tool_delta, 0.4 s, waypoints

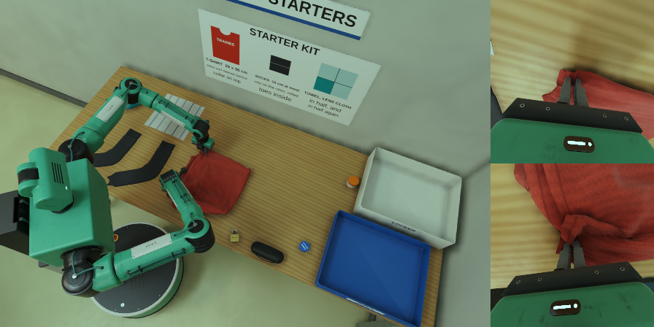R -305 1464 608, -1 100 2, 93 1 -36, 7. L -183 1462 876, 1 100 0, 93 -1 -37, 8. Base. Camera 2303, 2 88 48, 100 -3 0

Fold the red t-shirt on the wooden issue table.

R500504502500500501501 L501504504501500501501 B500500500
